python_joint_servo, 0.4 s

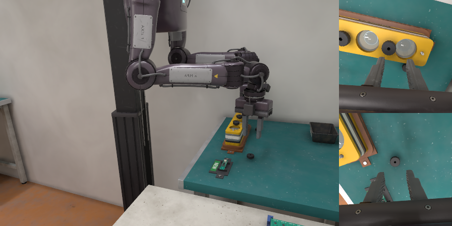R joints -12 3 -13 103 -5 -90 -45, 377 -149 97, 0 0 -100, 89 -46 0, 36. L joints -3 -3 -10 94 -69 -94 -106, 371 78 107, 0 0 -100, 10 100 0, 36. Torso joints 902. Base. Camera 278 -992 446, -21 93 -31, 98 20 -5
right.servo_j([-0.212, 0.052, -0.225, 1.792, -0.080, -1.575, -0.784])
right.gripper.move(0.036)
left.servo_j([-0.054, -0.060, -0.181, 1.644, -1.210, -1.644, -1.850])
left.gripper.move(0.036)
torso.move(0.902)
base.move(0.000, 0.000, 0.000)

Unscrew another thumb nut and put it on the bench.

left.servo_j([-0.103, -0.047, -0.233, 1.689, -1.229, -1.644, -2.516])
